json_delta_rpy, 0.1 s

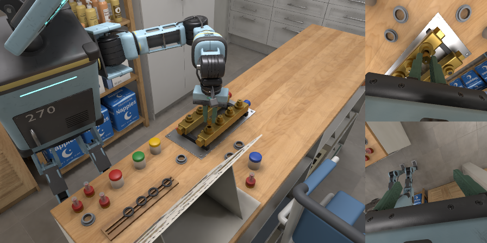R 307 -394 345, 0 0 -100, 0 -100 0, 110. L 422 419 121, -1 0 -100, -75 -66 1, 17. Base. Camera 989 -93 763, -62 43 -65, 59 80 -3

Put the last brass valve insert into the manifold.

{"left": {"position": {"x": 0.4, "y": -0.1, "z": -1.5}, "grip": 0.00}}
